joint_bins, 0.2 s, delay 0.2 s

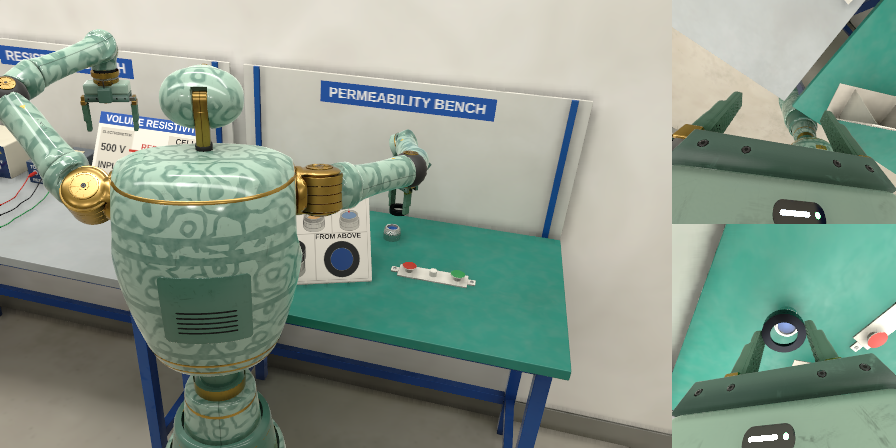R joints 83 58 -85 53 -122 98 -152, 523 -546 107, 0 -1 -100, -89 -46 1, 57. L joints 137 44 -113 88 161 -122 82, 479 275 399, 0 0 -100, 0 -100 0, 110. Torso joints 367. Base. Camera -1149 -109 976, 87 -12 -48, -12 -99 3

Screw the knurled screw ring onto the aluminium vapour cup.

119 129 130 136 130 118 138 106 128 128 128 128 128 128 128 255 128 128 128 128
